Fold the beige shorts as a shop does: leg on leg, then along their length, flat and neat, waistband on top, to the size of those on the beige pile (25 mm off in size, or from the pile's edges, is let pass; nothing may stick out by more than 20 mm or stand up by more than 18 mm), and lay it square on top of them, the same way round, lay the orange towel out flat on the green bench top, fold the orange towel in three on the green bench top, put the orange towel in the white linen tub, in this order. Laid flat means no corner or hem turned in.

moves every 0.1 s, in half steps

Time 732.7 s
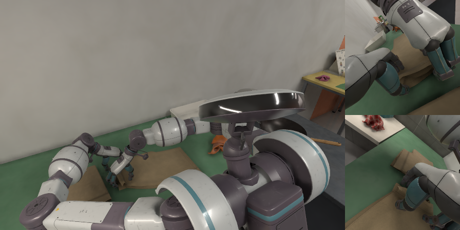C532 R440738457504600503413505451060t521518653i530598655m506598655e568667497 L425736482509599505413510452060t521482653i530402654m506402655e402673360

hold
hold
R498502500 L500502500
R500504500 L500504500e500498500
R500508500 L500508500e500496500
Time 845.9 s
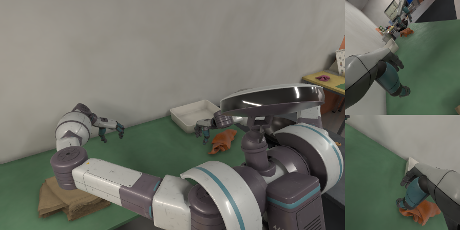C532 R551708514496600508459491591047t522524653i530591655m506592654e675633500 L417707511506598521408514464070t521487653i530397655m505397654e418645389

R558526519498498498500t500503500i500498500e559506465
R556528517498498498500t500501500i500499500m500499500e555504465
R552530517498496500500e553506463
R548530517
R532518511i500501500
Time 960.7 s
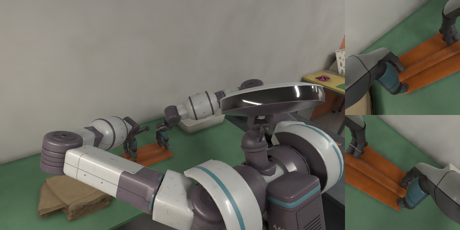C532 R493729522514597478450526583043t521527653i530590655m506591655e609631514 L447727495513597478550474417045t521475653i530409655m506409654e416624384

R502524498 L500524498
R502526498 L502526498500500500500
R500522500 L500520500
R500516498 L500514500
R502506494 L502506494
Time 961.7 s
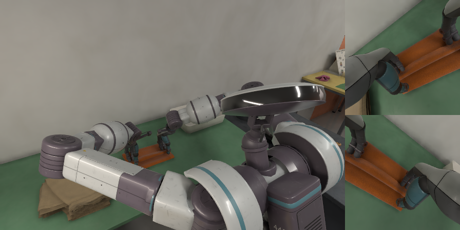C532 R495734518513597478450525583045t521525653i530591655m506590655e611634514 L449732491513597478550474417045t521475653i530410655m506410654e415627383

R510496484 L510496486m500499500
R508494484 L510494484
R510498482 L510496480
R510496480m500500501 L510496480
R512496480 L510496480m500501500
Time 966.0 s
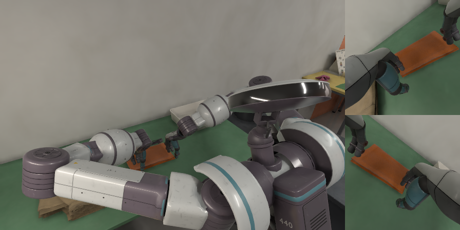C532 R507722499506599491449511585049t521523653i530593655m506593655e620628520 L461721472505599491551490415050t521477653i530407655m506407654e415623362

R478500484e474500500 L478500484 B502487500
R476500482e474504500 L476500482 B502486500
R476498482e470502498 L476498482 B502485500
R476500482e470500498 L476500480 B502485500
R476502480e468502497 L476502480 B502484500
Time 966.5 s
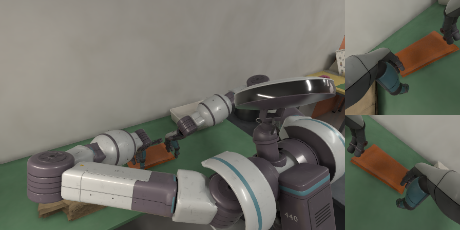C532 R507722499506599491449511585049t521523653i530593655m506593655e619629524 L460721472505599491551490415050t521477653i530407655m506407654e420623358

R474500478e470504498 L474500480 B502484500
R474500478e466502495 L472500478 B502483500
R472498478e466500495 L472498480 B502483500
R472502478e466504495 L472502478 B502482500
R472502478e468504495 L474500478 B503482500
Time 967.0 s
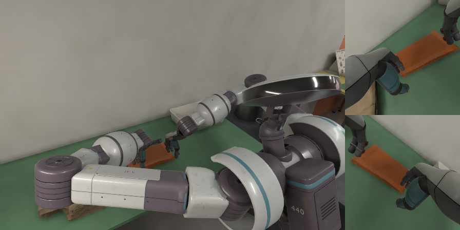C532 R507722498506599491449511585049t521523653i530593655m506593655e617629528 L460721472505599491551490415050t521477653i530407655m506407654e427624355

R472500480e466502493 L472500478 B503482500
R472500478e466502493 L472500478 B503483500
R472500478e468504493 L470500478 B502483500
R472498478e464504491 L472498478 B502483500
R474498478e466502491 L472500478 B502483500
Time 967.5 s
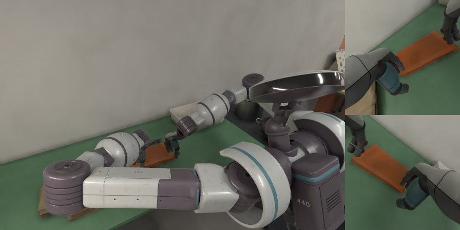C532 R506722499506599491449511585049t521523653i530593655m506593655e615630532 L460720472505599491551490415050t521477653i530407655m506407654e434625351

R474500478e468502491 L474500480 B502483500
R474500482e470502492 L474500482 B502484500
R474502482e470504492 L476500482 B502484500
R476502480e472504492 L474502480 B502485500
R476498480e474502492 L476498482 B502485500
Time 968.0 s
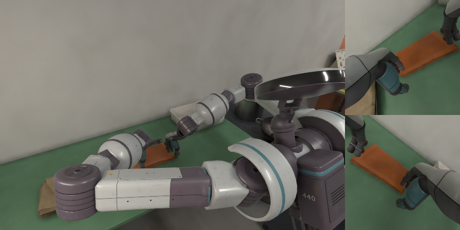C532 R507722499506599491449511585049t521523653i530593655m506593655e614631535 L461721472505599491551490415050t521477653i530407655m506407654e442626349

R478500482e474502492 L478500482 B502486500
R480502484 L478502482 B502487500
R480500486 L480500486 B502488500
R480498486 L480500486 B502488500
R482500486 L484500486 B501489500
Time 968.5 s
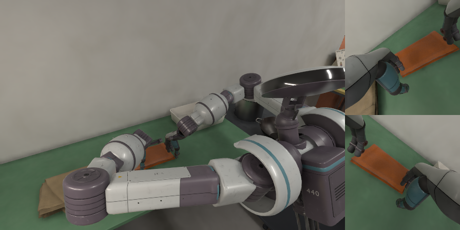C532 R507722499506599491449511585049t521523653i530593655m506593655e613632538 L460721472505599491551490415050t521477653i530407655m506407654e448628347

R486500488 L486500488 B501490500
R488500490 L488498488e502494486 B501492499
R488500490 L488500490e502494486 B501493500
R488502492 L488500492 B501494500
R490502492 L490502494 B501494500
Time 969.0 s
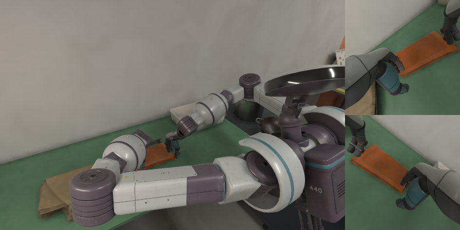C532 R507722499506599491449511585049t521523653i530593655m506593655e612633539 L461720472505599491551490415050t521477653i530407655m506407654e452628346

R494500494 L494500496 B501496500
R498500496 L496500496 B500497500
R498500498
hold
hold
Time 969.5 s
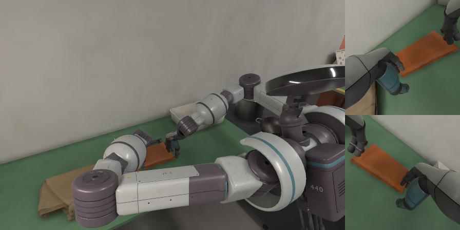C532 R507722499506599491449511585049t521523653i530593655m506593655e612633539 L461720472505599491551490415050t521477653i530407655m506407654e454628346

hold
hold
hold
R498500502 L498500502
R490502512504500502500t500498500i500501500m500502500 L492502514504502502500t500501500i500499500m500499500
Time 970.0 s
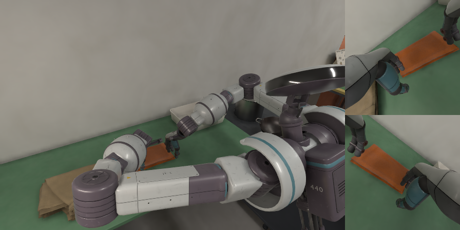C532 R507722499506599491449511585049t521523653i530593655m506593655e612633539 L461720472505599491551490415050t521477653i530407655m506407654e454628346

R482504524508502504500 L484506530508502504500t500502500i500498500m500498500e498514512
R480510528510502506500t500497500i500502500m500503500 L477510534510502506500
R480512526510502508500t500499500m500501500 L479514532510502506500
R484516522512502508500t500498500i500503500m500502500 L484514528512502506500t501502500i500498500m500498500
R486516520512502506500i500501500m500501500 L488516522512502506500
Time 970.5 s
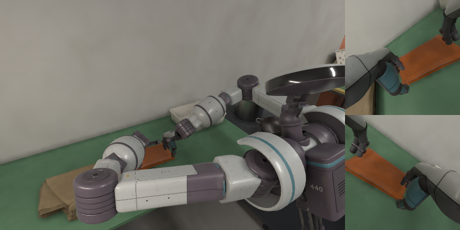C532 R501725506500600500450500587055t521520653i530596655m506596655e610635538 L455723481500600500550500413055t521480653i530404655m506404654e453631350

R492518512512502506500t500497500i500503500m500502500 L490520514512502506500t500503500i500497500m500497500
R494520508510502506500e490508496 L492522510510502506500t500502500
R496528504508502504500e490512496 L496528506508502504500m500499500
R498534504e492518496 L498534502t500501500m500499500
R498536502504500502500m500501500e494522496 L498536502504500502500
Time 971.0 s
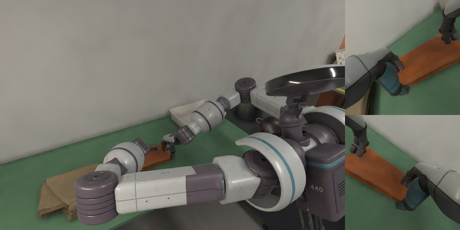C532 R500732508497600507451492587059t521518653i530598655m505598655e608638537 L454731483496600506548507413059t521482653i530402655m506402654e452634351

R498534502e494520496 L500534502504500502500
R500530500502500502500e494518496 L502528500
R500522500 L500522498502500500500
R500514500 L500516500
R500512500 L500514500502500502500
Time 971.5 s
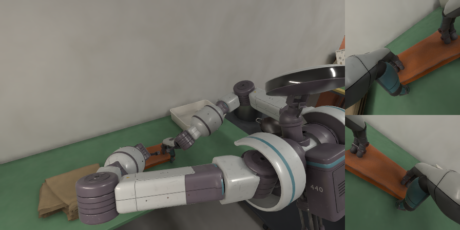C532 R500738508496600508452490587060t521518653i530598655m505598655e607642536 L454737483495600509548510413060t521482653i530402655m506401654e452636352

L500508500
R500506500500500500500m501501500 Li500499500
hold
hold
R500504502500500500500t501501500i500498500m500498500 L498504502t500498500i500502500m500502500
R498504504t501504500i500497500m500499500 L498504504502500500500t500496500m500501500
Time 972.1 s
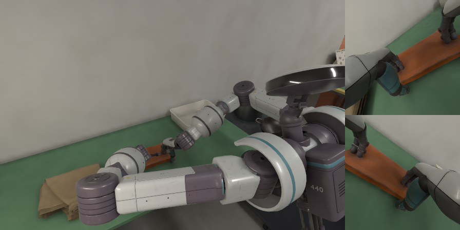C532 R500738508495599509452490587060t521518653i530598655m506599654e606643536 L454737483494599509548511413060t521482653i530402655m506401654e452637352

R496504506502500502500t501515499i500491499m500495499 L498504504t501486498i500509499m500504499
Rt501520497i500488498m500494499 L496504504t500498500i500502500m500502500
R498504504t502527495i499482497m500491499 L496504506500500500500t500498500i500503500m500504500
R498504506500500500500t502527493i499480496m500488498 L498502504502500500500t499501501i500503501m500504501
R498504504502500500500t502518495m500489498 L498502504m500503501
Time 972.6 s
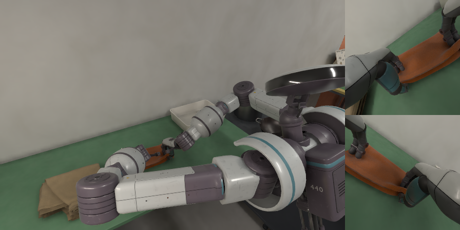C532 R499739510494599511452488587025t523541650i530584653m506590653e606643536 L453737485494599511548513413049t521476653i530407654m506406654e452637353

R498504504t500506499i500492499m500493500 L496504504502500502500t500497500i500504500m500504500
R498502504502500500500t499497502i500497500 L496504504t500496500m500505500
R498502506502500502500t499495502i500499500m500499501 L496504504502500500500t501491499i500507499m500502500
R498504506t499493503i500501501m500501501 L496504504502500500500t502479496i500514497m500506499
R498506506502500500500t499490503i501504502m500502502 L496504504502500502500t503468491i500522494m501510497
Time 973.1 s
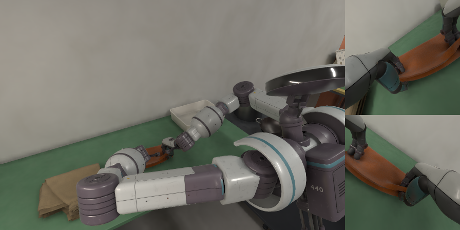C532 R498739511493599513452485587013t523545650i529577652m506581652e606644536 L452737486493599513548515413032t522467652i530416654m506412654e452638353

R498504506502500500500t499488503i501506502 L496504504502500502500t502473491i499520494m501510497
R498504506504500502500t499492502i500504501 L498504504504500502500t501482494i499515496m500509498
R498504506504500502500t499497502i500502501m500502501e496496498 L498502504t501486495m500507499e500498502
R498506504504500502500t499499501m500499501 L498502504504500502500t501485495i500514496m500506499e500500504
R498506506504500502500t499498501m500500501 L496502504504500502500t501484494i500515495m500506499
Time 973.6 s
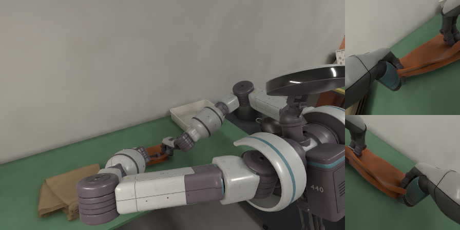C532 R498738512491598515452482586025t522537653i530581654m506583654e605643535 L452737487491598516547518414007t523452649i529426652m506422652e452638353

R498508506504500502500t500510497i500494498m500496499 L496506502504500502500t501483494i500516495m500506499
R498508508506500502500t502522493i500486496m500492497 L496502504506500502500m500506499
R498508506506500502500t503531488i500480493m500489496 L496504504506500502500t501484495i500515495
Rt502524491 L498502504t501487496i500514496m500505499
Rt502520492i499486495 L498502502t500490498i500512497m500504500
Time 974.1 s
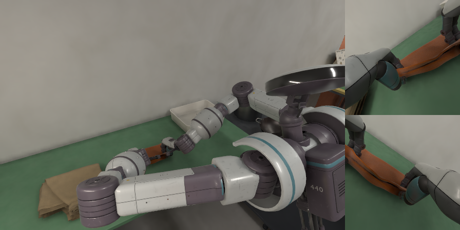C532 R497739513489598519453478585005t523549650i530574653m506576652e605644535 L451737488489597521547523415006t523451650i530426654m506424653e452639352

Rt501517494i499487496 Lt499494499i500510498m500503500
Rt501519493i499486495m500494498 Lt500491497i500511496m500504499
Rt502521492i500484495m500493498 Lt501480492i500518493m500508497
Rt502522491i500482494m500492498 Lt502476490i499521492m501509497
hold
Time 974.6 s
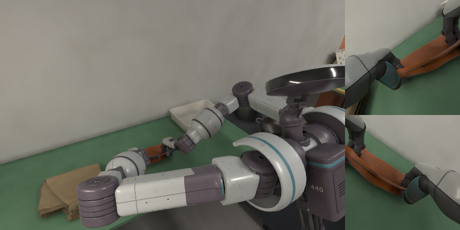C532 R497739513489597519453478585004t523550651i530574654m506575653e605644535 L451737488489597521547523415005t524452651i530427654m506427653e452639352

Rt502523490i499481493m501491497 Lt501476490
Rm501491497 Lt502475490i500521492m500508497
Rt502524490 Li500522491m500509496
R500502502i499481493 L498502500
R498492502m500491497 L498492502t502474489
R496482504t502525489 L496482506
R496472506i499480492e504478504 L496474508
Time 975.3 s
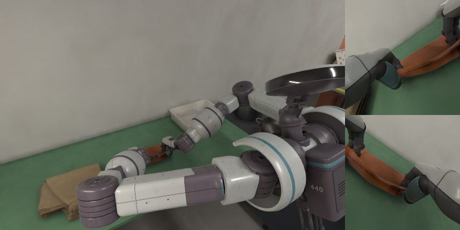C532 R497737513489598519453478585003t523550651i530574654m506572653e605643535 L451735488489597521547523415004t523452651i529427655m506427653e452639352

R498470506m500492496e504476504 L496470506i500523491
R498470504e502478502 L496468506
R498470504e506480504 L498468504498500500500
R496468506e506480504 L498470506m500509496
R498474506e504484502 L498472506
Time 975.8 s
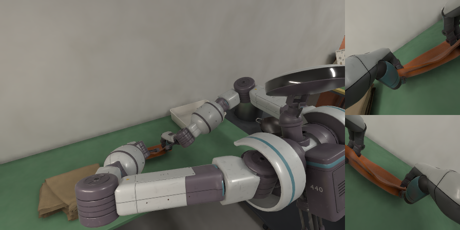C532 R496729515489598519453478585002t522550651i528574654m505572653e606637536 L450727489489597520547522415004t523452651i529428655m506428653e452636351

R498484504 L498482504
hold
R500500500502500500500
hold
hold
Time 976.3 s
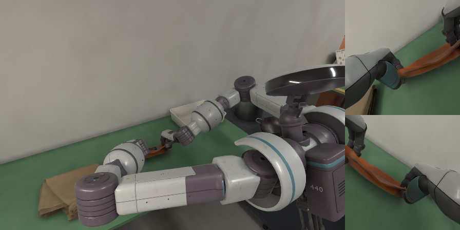C532 R496727515489597520453477585002t522550651i528574654m505572653e606636536 L450725490489597520547522415004t523452651i529428655m505428653e452635351

hold
R496464514502500502500 L494462514502500500500
R490428530504502502500e516454508 L490426528504500502500
R489410540504502502500e518440508 L489410538504500502500e500470512
R495420540504500502500e522448508 L495418540504500502500e498472520
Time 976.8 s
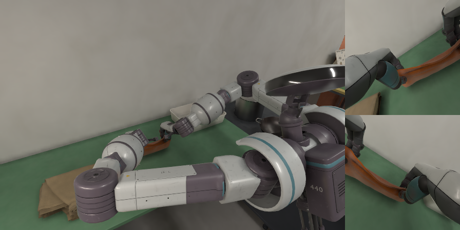C532 R494713521488597522453475585002t522550651i528574654m505572653e609628537 L448711496488597522547525415004t523452651i529427655m505428653e452632352

R495424544504498502500e528454508 L495422546504500504500e494474526
R497430548504500502500e530458508 L499430548504498504500e493478532
R503434554504500502500e532462509 L503436552504498502500e493478540
R509438556504500502500e538466511 L509438556504500502500e493476548
R517440564504500504500e546466513 L517440564504500502500m501509496
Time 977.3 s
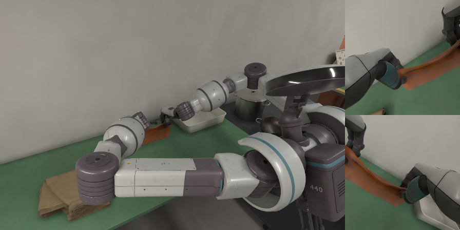C532 R495695535486596525453471584002t522550651i528574654m505572653e617618540 L449693509486596525546529416003t523452651i529427655m505428653e451626361

R525442570504498504500e556468515 L527440570504500502500
R533448577504498502500e566472517 L533448575504498502500
R539454579504500502500i501479492e564478515 L539454579504498504500
R539462581e562480513 L541462581504500504500
R541474581502500502500e564490513 L541474579i500524490
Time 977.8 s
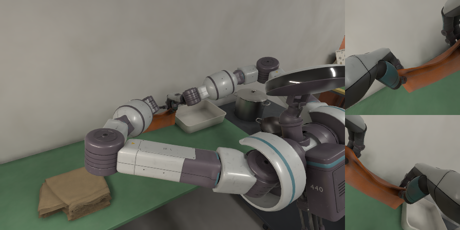C532 R504683555484595528454468583002t523550651i530573654m505572653e632610543 L458681530484595528546532417003t523452651i529427655m505428653e451619380

R541482581t502526489m501492497e564496513 L543482579502500500500
R543484581502498502500e560498511 L545484581504498502500
R549490583e562498509 L551490583
R553492587m501491496 L555492585
R557492589t502526488 L557492587
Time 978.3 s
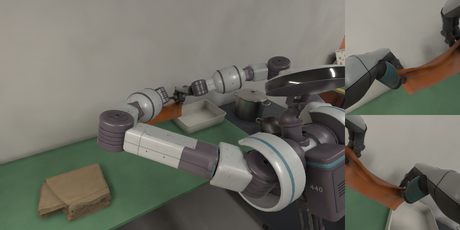C532 R515680575484594529453467582002t524550651i531574654m506572654e649610546 L469678549483594529547533418003t523452651i529427655m505428654e455616403

R559492589502500502500i498478491e566506505 L561492587e531490594
R559494589e562502503 L563494587502498502500e536492599
R561492589502498500500e558500501 L563492587e540494597
R561496587e556506501 L561498585e543502593
R559494585e552506499 L559496583e547498589
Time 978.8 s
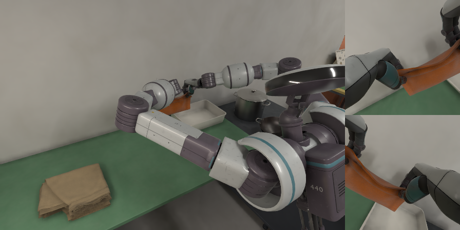C532 R531678598483594529452466581002t523550651i528574654m506571653e665611547 L485676572483594529547534419003t523452651i529427655m505428654e465614429

R557498581e548508499 L559500579e547500581
R555500579e542508499 L557498577e549506579
R553498577502500502500e536506499 L555498575e551506575
R553500575e532506499 L555500573502498500500e553506571
R553502575e528508498 L555504573e557510571
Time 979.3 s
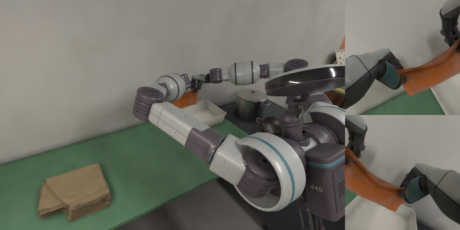C532 R547678621483594530452466581002t523550651i528574654m506571653e675613546 L501676594483594529548534419003t523452651i529427655m505428654e478615450

R553504575500498500500e524508498 L555506573e561512571
R553504575e520506500 L553504573e563510567
R553508573e518510498 L553506569e563516563
R547508565e514510500 L549508563e561516557
R541508557e510508500 L543508557e557516549
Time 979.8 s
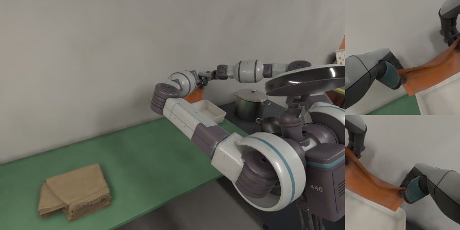C532 R560680640483594529451466581002t523550651i528574654m506571653e680615546 L515678613483594528548533419003t523452651i529427655m505428654e495618467

R535510547 L535510547e549518541
R527510538 L527510536e540514531
R522518528 L522518526
R518524520 L516524520
R514530516 L514532516
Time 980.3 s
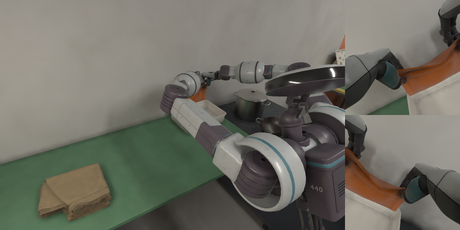C532 R566684648483594529451466580002t523550651i528574654m506571653e681617546 L521683621483594529548534419003t523452651i529427655m505428654e505623475

R512538514 L512538514
R508546512 L510546510
R506546508e496520504 L506546508e512522506
R502532502 L502530504
hold
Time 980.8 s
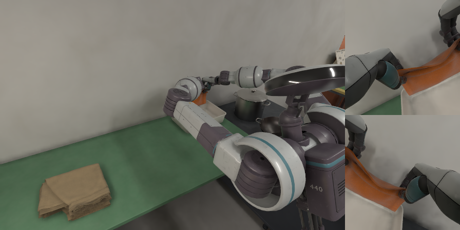C532 R568694650483594529452466581002t523550651i528574654m506571653e680622547 L523693623482594529548534419003t523452651i529427655m505428654e509629478

hold
hold
hold
hold
R500502502
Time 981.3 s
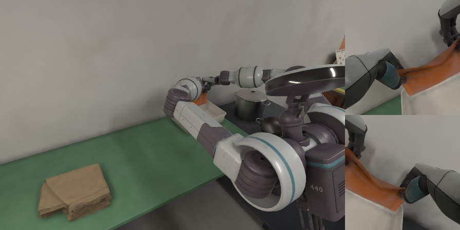C532 R568694650483594530452466580002t523550651i528574654m506571653e680623547 L523692623482594529548534419003t523452651i529427655m505428654e509629478

R500500502
hold
hold
hold
hold
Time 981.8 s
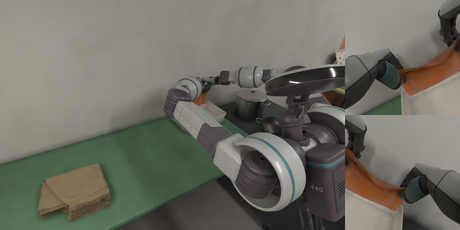C532 R568694650483594530452466580002t523550651i528574654m506571653e680623547 L523692623482594529548534419003t523452651i529427655m505428654e509629478

hold
hold
hold
hold
hold
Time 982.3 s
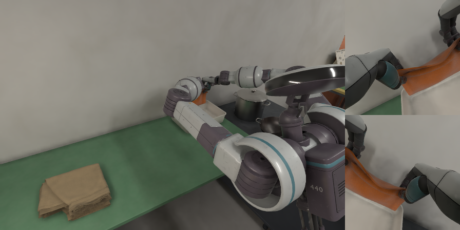C532 R568694650483594530452466580002t523550651i528574654m506571653e680623547 L523692623482594529548534419003t523452651i529427655m505428654e509629478

hold
hold
R496518506 L496518504
R494538510498500500500 L492536508
R492550510 L492548510
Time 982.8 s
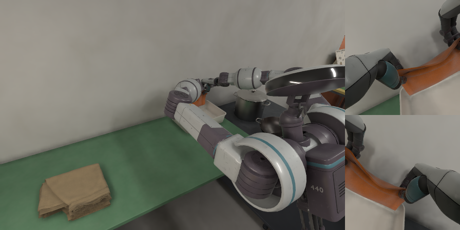C532 R567699651483594529451467581002t523550651i528574654m506571653e678625548 L522697624482594529548534419003t523452651i529427655m505428654e510632478

R492544508 L494544508500500498500
R496540502500500500500 L496542502e508518506
R500538500 L498538498498500500500
R504534494498500500500e494512502 L504534494
R508536488e504510500 L508536488
